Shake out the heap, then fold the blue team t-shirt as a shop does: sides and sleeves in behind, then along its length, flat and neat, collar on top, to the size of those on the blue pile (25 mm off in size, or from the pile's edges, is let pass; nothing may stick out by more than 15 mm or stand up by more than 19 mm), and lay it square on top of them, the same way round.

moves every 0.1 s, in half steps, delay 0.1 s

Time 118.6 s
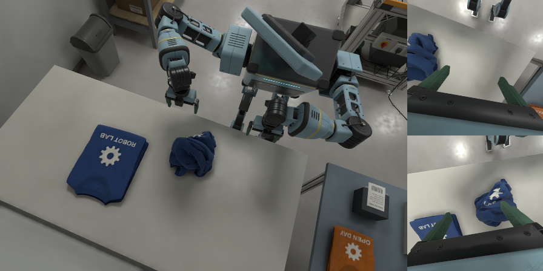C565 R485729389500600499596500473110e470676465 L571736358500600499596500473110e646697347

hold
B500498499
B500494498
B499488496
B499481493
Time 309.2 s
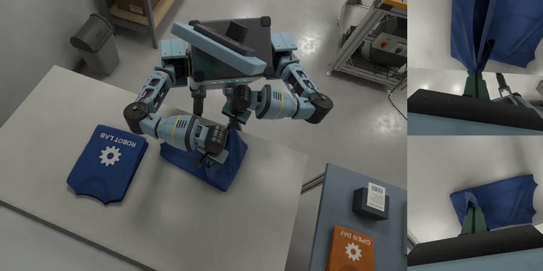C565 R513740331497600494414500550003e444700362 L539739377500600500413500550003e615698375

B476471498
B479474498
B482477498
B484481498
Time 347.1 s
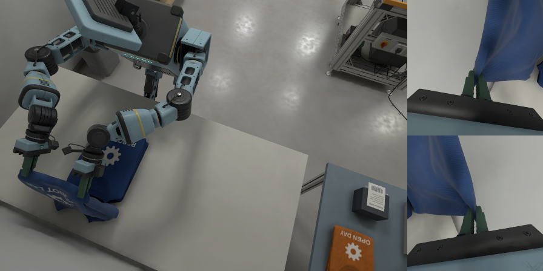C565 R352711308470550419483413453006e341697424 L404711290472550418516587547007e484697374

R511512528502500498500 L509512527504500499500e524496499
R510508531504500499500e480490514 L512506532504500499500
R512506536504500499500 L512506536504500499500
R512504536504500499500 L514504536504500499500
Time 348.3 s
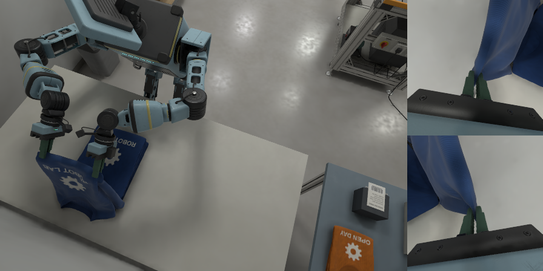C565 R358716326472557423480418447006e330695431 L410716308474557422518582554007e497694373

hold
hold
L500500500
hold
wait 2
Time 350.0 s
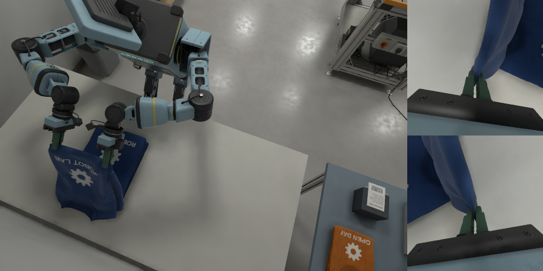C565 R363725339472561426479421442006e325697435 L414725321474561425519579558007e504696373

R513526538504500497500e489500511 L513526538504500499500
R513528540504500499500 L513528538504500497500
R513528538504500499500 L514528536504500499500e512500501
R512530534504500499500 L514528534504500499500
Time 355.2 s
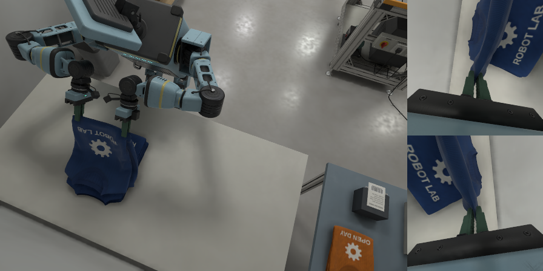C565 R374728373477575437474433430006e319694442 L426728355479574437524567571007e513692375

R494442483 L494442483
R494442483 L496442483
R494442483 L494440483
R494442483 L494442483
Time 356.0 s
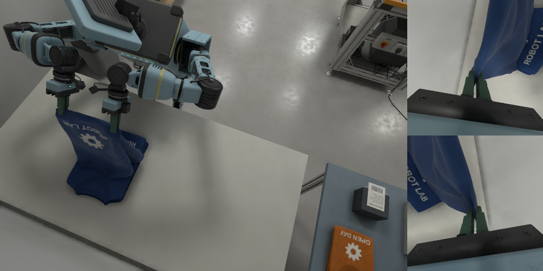C565 R372702366477574437474433430006e324683442 L424702348479575437524567571007e509682379

R498440498500498502500 L502442502500498500500e492468515
R499464488504488500500 L503464510502488500500
R498488480506478499500 L506488519506478499500
R495500473508474497500 L507498523508472497500
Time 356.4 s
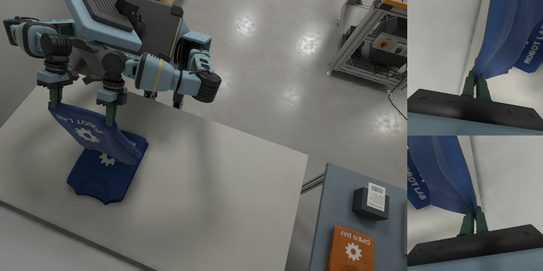C565 R372691365479575437477434429006e326678443 L424691349481575437521566572007e507676381

R493500473508472497500 L507500525508472497500
R499500474510472497500 L509500527508472499500
R503500472510472499500 L507500525508472499500
R505500472510472501500 L505500525510472499500
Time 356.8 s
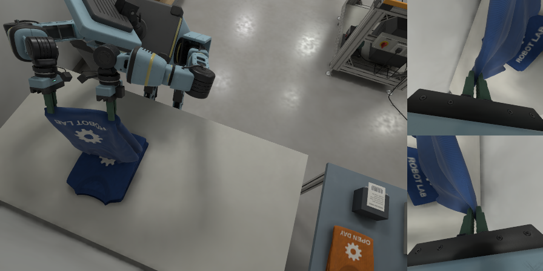C565 R371691360493579440491439421006e326681441 L426691355494579439507561579007e501672383

R505500472508472501500 L505500525510472499500
R507500473508472501500 L505500529510470501500
R511502475510470501500 L502502531510470501500e478478515
R513502477510470501500 L500502530510470501500e481470522
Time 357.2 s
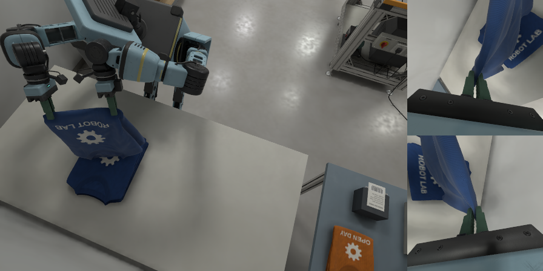C565 R372691353505583445508445417006e329683437 L427691360507583445489555583007e496670385

R513502477508470501500 L500502530508470501500e480478518
R510502481506474503500 L499502528506474503500e481488510
R510502485506480503500 L497502522506480503500e483494506
R512502487504482502500 L498500520506482503500e485492508
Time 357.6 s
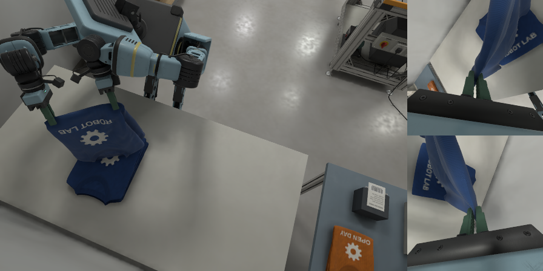C565 R375691349516587453527450418006e335683433 L427691367517587453471550582007e491665388

R512502487504482502500 L498502520506482503500e487490510
R510500487504482502500 L496502520504482502500e486486512
R509500489504482502500 L496502518504482500500e488486513
R507502493504488500500 L499500510502488500500
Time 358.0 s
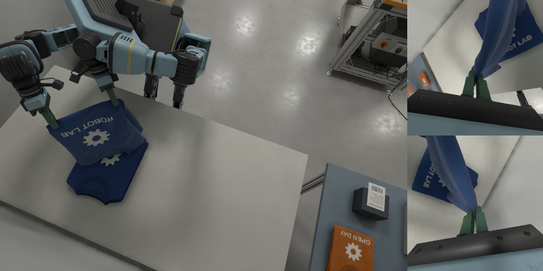C565 R377692346520588458539453421006e340683429 L426692371521589459459546579007e489663390

hold
L500500500
hold
hold
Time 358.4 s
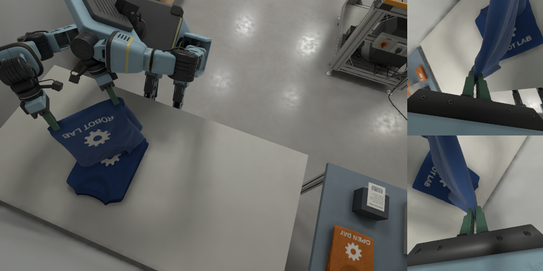C565 R378692345522589460543455422006e342683428 L426692372523589461455546577007e488662391

hold
hold
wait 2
B499498505
B496494515
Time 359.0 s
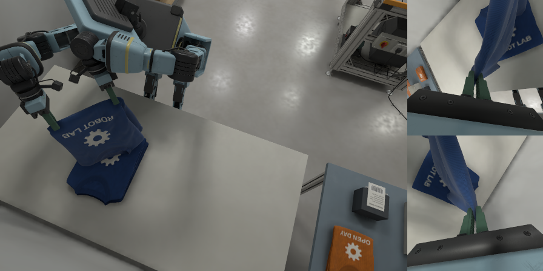C565 R378692345522589460543455422006e342683428 L426692372523589461455546577007e487662391

B493488529
B491481542
B488476554
B486472564
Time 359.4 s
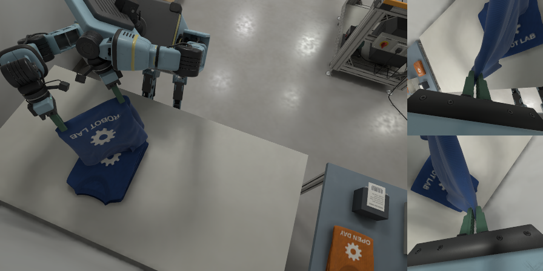C565 R387692344525589462549455426006e344683424 L432692375526589463449545573007e492662399

B485469570
B485468573
B485468574
B485468574
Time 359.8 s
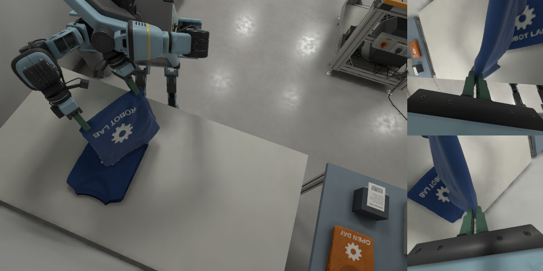C565 R407692345532589468563455437006e349683415 L445692385533589469435546561007e499662420

B485470569
B487474561
L500500500 B489478552
B491482541
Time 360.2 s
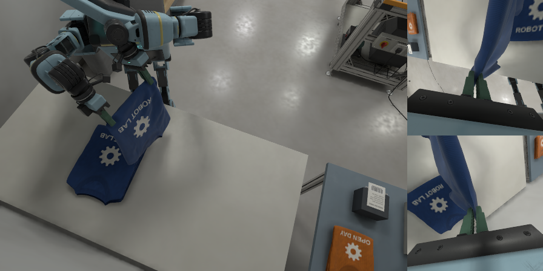C565 R427692351538589475575455451006e356683407 L456692397539589476424546547007e502662443

B494488527
B497495513
hold
hold
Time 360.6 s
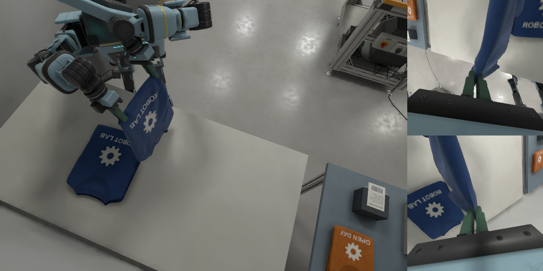C565 R435692354540589479579455458006e360683404 L460692403541589480420546540007e502662452

hold
hold
hold
hold
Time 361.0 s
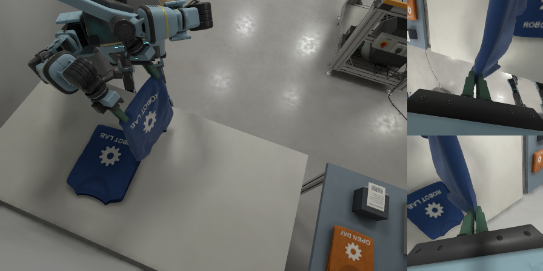C565 R436692354540589479579455458006e360683404 L461692402541589480420546540007e502662452

hold
hold
hold
hold
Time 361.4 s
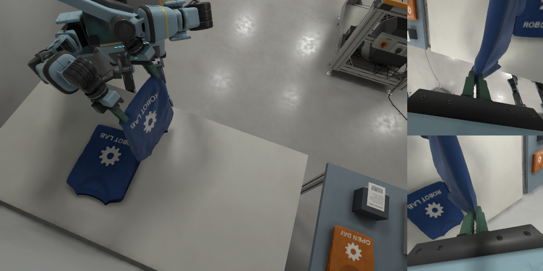C565 R436692354540589479579455458006e360683404 L461692402541589480420546540007e502662452

hold
hold
hold
hold
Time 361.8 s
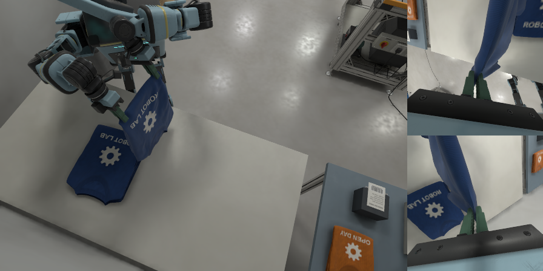C565 R436692354540589479579455458006e360683404 L461692403541589480420546540007e502662452

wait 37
R502516500502500502500 L502516500502500502500
R504532499501500504500 L504532499501500504500
R506540497501500506500 L506540497503500506500
R504538497503500506500 L508538497503500506500
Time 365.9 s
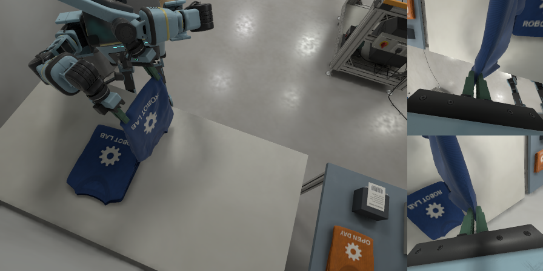C565 R436695354539590480579456458006e360684403 L461695402540590480420544540007e504663452

R506538499503500506500 L506538499503500506500
R506538499503500504500 L506536499501500506500
R508534497503498504500 L508536497503500506500
R511532495503498506500 L510534497503498506500
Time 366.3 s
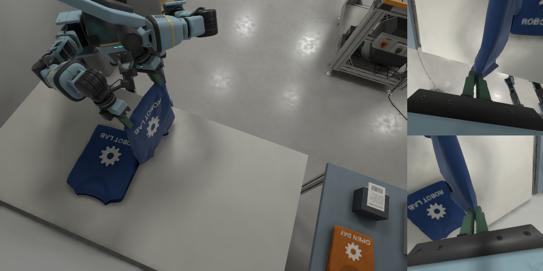C565 R438704353535592481581461456006e361688402 L463704402535592482418539541007e508668450

R515532494501498506500 L513532496503498506500
R513530496501500506500 L513528496501498506500
R506518497501500504500 L506518499501500504500
L502506500
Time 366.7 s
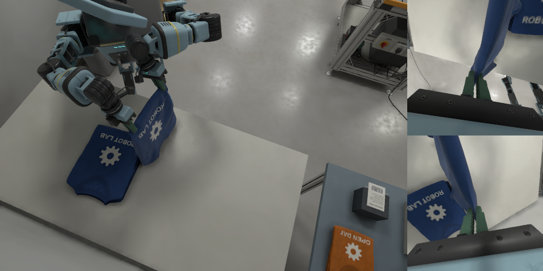C565 R440711352531594483583465457006e365690401 L465711401531594484416535541007e512672449

R500500500
hold
hold
B503504500
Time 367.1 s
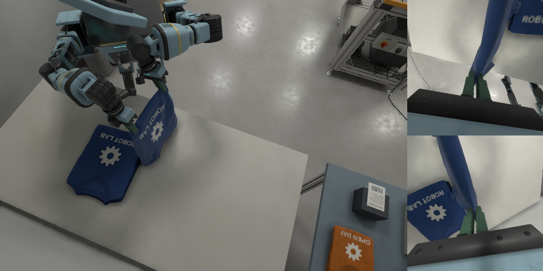C565 R441712352530594484583466456006e366690402 L465712401530594485416534542007e513673449

B508511500
B513519500
B518525500
B521529500
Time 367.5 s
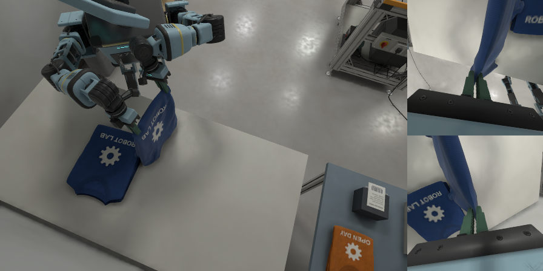C565 R445711350531594484583465456006e371690400 L469711399531594485416534542007e518673447

B523532501
B522532501
B520529500
B517524500
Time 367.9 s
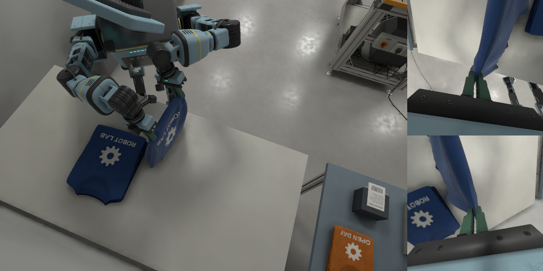C565 R461712344530594484583466457006e386690394 L486712393531594485416534541007e533673442

B513517500
B507510500
hold
hold
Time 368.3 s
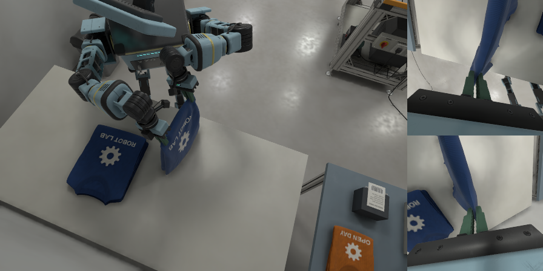C565 R471712340530594484583466456006e395690390 L495712389530594485416534541007e542673438

hold
hold
hold
hold
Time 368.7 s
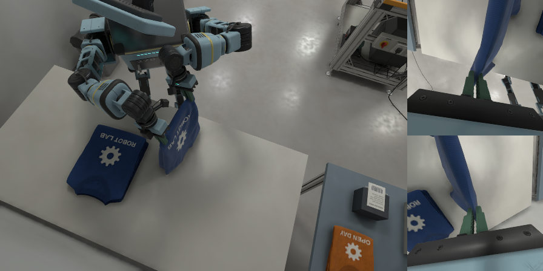C565 R470712341530594484583466457006e395690390 L494712390531594485416534541007e542673438

hold
hold
hold
hold
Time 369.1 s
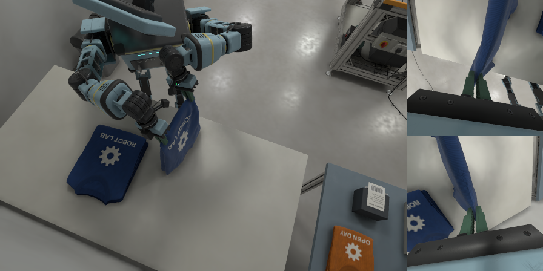C565 R470712341530594484583466457006e395690390 L495712390531594485416534541007e542673438

hold
hold
hold
hold
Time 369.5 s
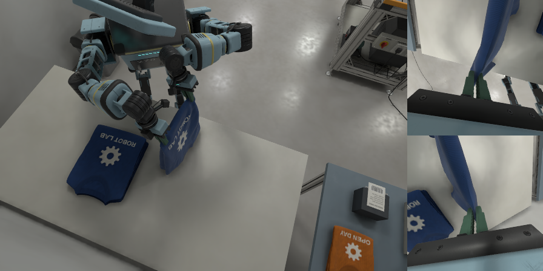C565 R470712341530594484583466457006e395690390 L495712390531594485416534541007e542673438

hold
hold
hold
hold
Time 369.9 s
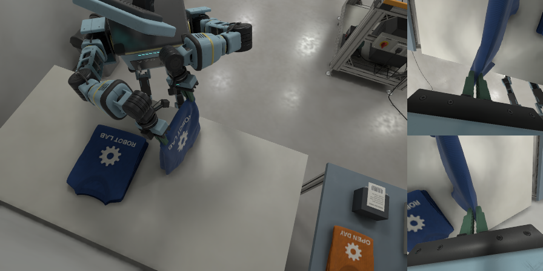C565 R470712341530594484583466457006e395690390 L495712390531594485416534541007e542673438

hold
hold
hold
hold
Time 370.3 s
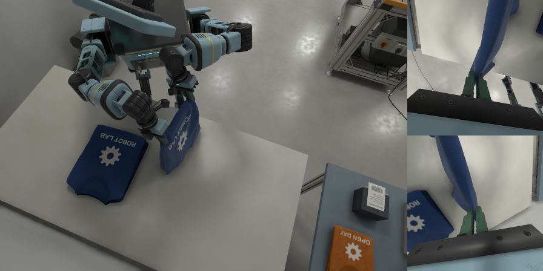C565 R470712341530594484583466457006e395690390 L495712390531594485416534541007e542673438

hold
R506512499 L506512499
R513524496502500502500 L511524495502500502500
R517530494501498504500 L515530494501498504500
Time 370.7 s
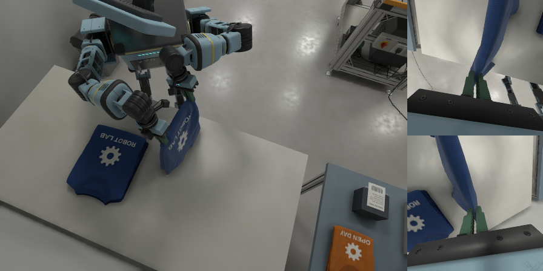C565 R470712340530594484583465457006e396691390 L495712390531594485416534541007e543673438

R515526494501498504500 L515528494
R515526494 L515526496502500502500
R513528494502500502500 L513528496502500502500
R513534496503498506500 L511534495503498506500
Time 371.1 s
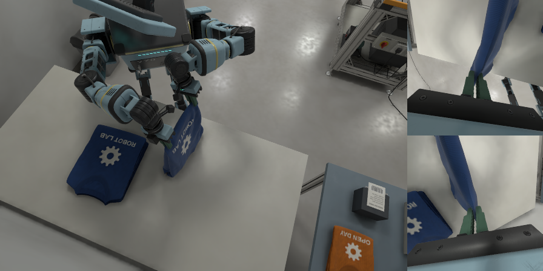C565 R474718339528595485584468457006e400693390 L498719388529595486415532541007e546677438

R513536496503498508500 L510536497503498508500
R513536496503498508500 L510538497503498508500
R511538495503498508500 L508538497503498508500
R511538495505500509500 L508538497505498509500
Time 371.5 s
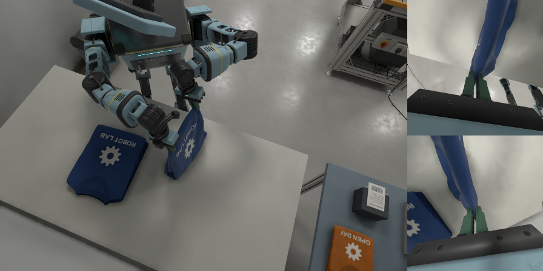C565 R477726338524596488586473457006e406696391 L501726387524596488413527541007e550682437

R511534495503500508500 L508534497505498509500
R508520497501498504500 L506522499
hold
R500500502500500500500
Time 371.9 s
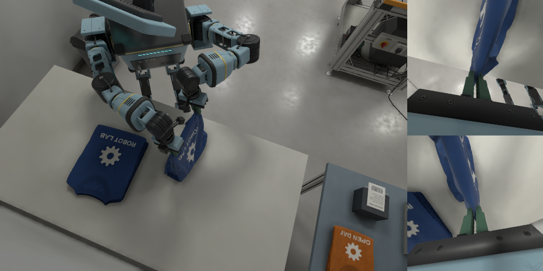C565 R479733337519598490588479457006e413698393 L502733387519598492411521541007e553687437

hold
R500500500
hold
L500500500 B503503500
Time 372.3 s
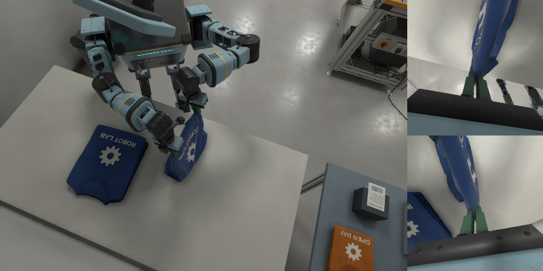C565 R479733337519598490588479457006e413698393 L502733387519598491411521541007e553687437

B507510500
B513518500
B518525500
B522530500
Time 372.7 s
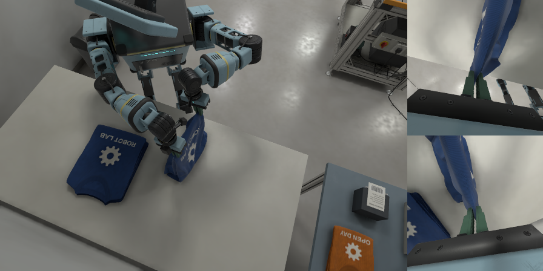C565 R483733336519598490588479457006e417698391 L506733385519598491411521541007e557687435

B524532500
B524532500
B522530500
B519527500
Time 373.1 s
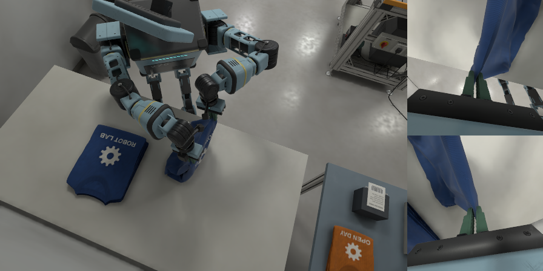C565 R499733329519598490588479457006e433698385 L522733378519598491411521541007e573687429

B515521500
B510513500
B504505500
hold
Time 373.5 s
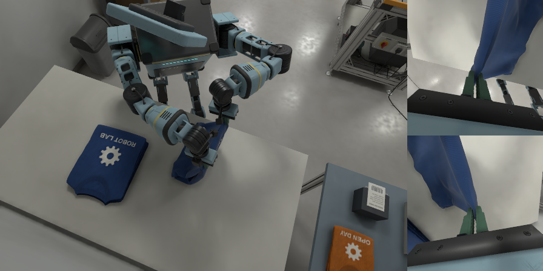C565 R510733325518598490588479457006e444698380 L534733374519598492411521541007e584687425

hold
hold
hold
hold
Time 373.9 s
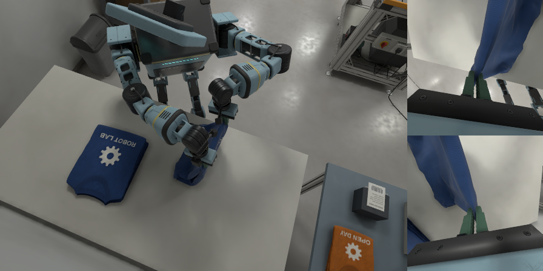C565 R509733325519598490588479457006e444698380 L533733374519598491411521541007e584687425

hold
hold
hold
hold
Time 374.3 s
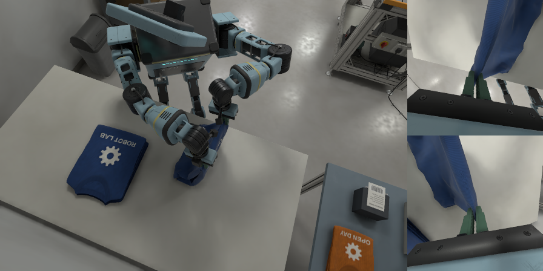C565 R510733325519598490588479457006e444698380 L533733374519598491411521541007e584687425

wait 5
R498500502 L498500502
R496500501 L496500501 B501501500
R494500501 L494500503 B502502500
R494500503 L494500503 B503503500
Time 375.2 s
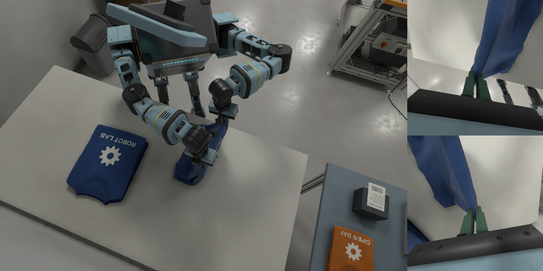C565 R509733325519598490588479457006e443698380 L533733374519598491411521541007e584687424

R491500505 L492500503 B503504500
R489500505 L489500505 B504505500
R487500506 L487500506 B504505500
R485500506 L487500506 B505506500
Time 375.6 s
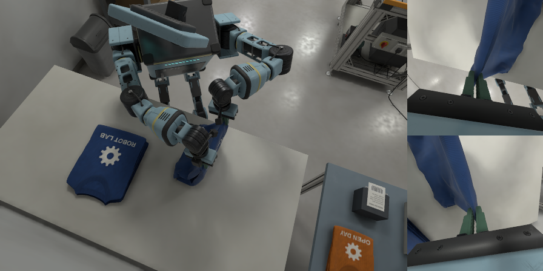C565 R509733325519598490588479457006e442699377 L533733374519598491411521541007e585686423

R483502508 L485500508 B506507500
R483500510 L483498510 B506507500
R483500510 L481500510 B506508500
R478500511 L479500509 B507509499
